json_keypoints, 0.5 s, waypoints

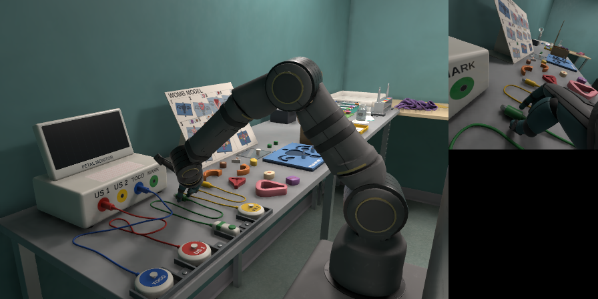R 560 -76 15, 50 -3 -87, -7 -100 0, 14, tips 13 21 104, 13 59 105, 5 36 62. Base. Camera -9 642 431, 50 -82 -29, -85 -52 0
{"arm": {"points": [500.5, -72.1, 118.7, 561.5, -58.9, 14.8, 559.2, -93.1, 14.7], "thumb": [12.7, 20.7, 104.4], "index": [12.8, 58.8, 105.1], "middle": [4.9, 36.2, 61.6]}, "base": [0.0, 0.0, 0.000]}

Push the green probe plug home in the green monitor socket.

{"arm": {"points": [501.1, -72.0, 117.7, 562.0, -62.5, 13.9, 560.1, -89.2, 13.8], "thumb": [12.7, 25.7, 104.4], "index": [12.8, 54.7, 105.1], "middle": [4.8, 36.4, 61.9]}, "base": [0.0, 0.1, 0.000]}
